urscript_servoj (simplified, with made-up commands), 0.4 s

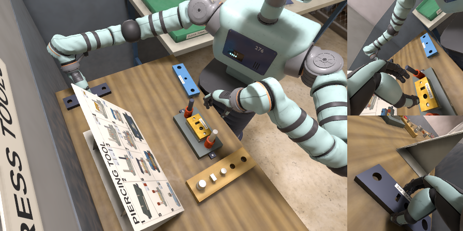R joints 45 56 -4 57 125 -115 -39, 543 -449 15, 0 0 -100, 35 94 0, 49, tips 13 9 105, 20 71 105, 5 71 105. L joints 79 52 -44 120 128 -89 15, 378 34 182, 1 0 -100, 9 100 0, 41, tips 12 -13 105, 20 -66 105, 5 -66 106. Torso joints 213. Base. Camera 793 112 741, -47 -26 -85, -60 80 9
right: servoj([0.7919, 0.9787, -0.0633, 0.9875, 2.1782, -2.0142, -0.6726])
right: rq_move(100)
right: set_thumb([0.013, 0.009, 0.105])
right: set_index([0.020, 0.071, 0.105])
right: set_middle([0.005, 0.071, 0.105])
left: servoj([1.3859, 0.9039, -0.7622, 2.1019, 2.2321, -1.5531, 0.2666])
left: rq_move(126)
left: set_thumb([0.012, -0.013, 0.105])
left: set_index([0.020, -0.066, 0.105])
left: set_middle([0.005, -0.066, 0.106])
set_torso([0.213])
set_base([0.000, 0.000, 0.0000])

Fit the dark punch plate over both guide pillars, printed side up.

right: servoj([0.8021, 1.0120, -0.0706, 1.0289, 2.2243, -2.0409, -0.6132])
right: rq_move(149)
right: set_thumb([0.016, 0.044, 0.095])
right: set_index([0.018, 0.052, 0.102])
right: set_middle([0.004, 0.051, 0.100])
left: servoj([1.3825, 0.9107, -0.7580, 2.1117, 2.2328, -1.5508, 0.2682])
left: set_thumb([0.013, -0.012, 0.105])
set_base([0.000, 0.000, 0.0004])
